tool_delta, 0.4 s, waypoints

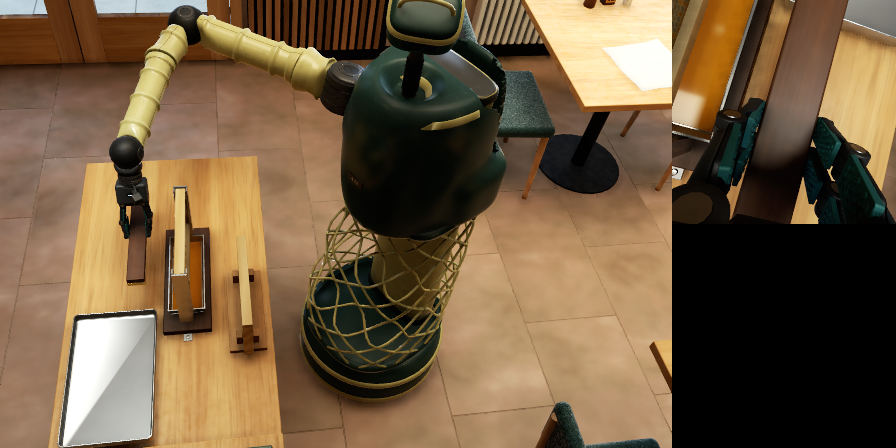R -449 1491 1199, 6 93 -37, -99 0 -14, 47. Base. Camera 1622, 6 77 64, 100 -7 0

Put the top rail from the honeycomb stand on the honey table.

R466506575500500500490 B500500500
